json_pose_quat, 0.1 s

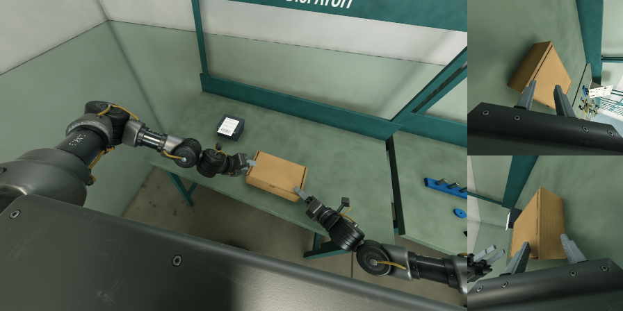R 448 -194 59, 73 52 -44, 5 -68 -73, 61. L 493 36 120, 49 -59 -64, 14 -68 72, 36. Base. Camera 120 17 728, 55 13 -82, 23 -97 0
{"right": {"position": [0.448, -0.194, 0.059], "rotation": [0.372, -0.837, 0.140, -0.377], "gripper": 0.061}, "left": {"position": [0.493, 0.036, 0.120], "rotation": [0.368, 0.891, 0.163, 0.208], "gripper": 0.036}, "base": [0.000, 0.000, 0.000]}

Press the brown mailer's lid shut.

{"right": {"position": [0.447, -0.196, 0.059], "rotation": [0.371, -0.838, 0.139, -0.376]}, "left": {"position": [0.527, 0.083, 0.117], "rotation": [0.398, 0.835, 0.274, 0.261]}}
